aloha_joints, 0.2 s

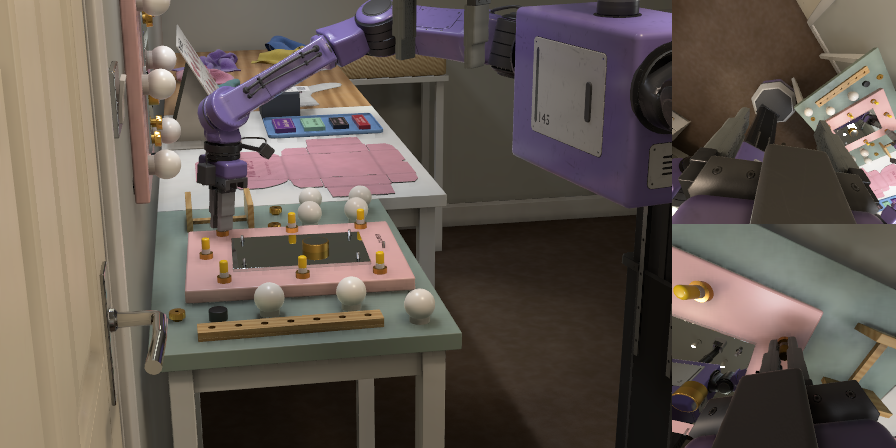R joints 102 63 50 71 -53 -71 2, 545 -505 50, 8 3 -100, 33 -94 0, 14. L joints 154 40 59 98 94 123 -146, 420 179 454, 0 0 -100, 46 -89 0, 94. Torso joints 765. Base. Camera 968 1363 662, -31 -90 -31, -94 33 -2
[2.687, 0.697, 1.023, 1.718, 1.646, 2.144, -2.553, 1.00, 1.786, 1.105, 0.874, 1.248, -0.933, -1.235, 0.038, 0.14, 0.765, 0.000, 0.000, 0.000]

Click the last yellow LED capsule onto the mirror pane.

[2.686, 0.699, 1.023, 1.721, 1.646, 2.142, -2.551, 1.00, 1.783, 1.101, 0.874, 1.240, -0.928, -1.239, 0.034, 0.00, 0.766, 0.000, 0.000, 0.000]
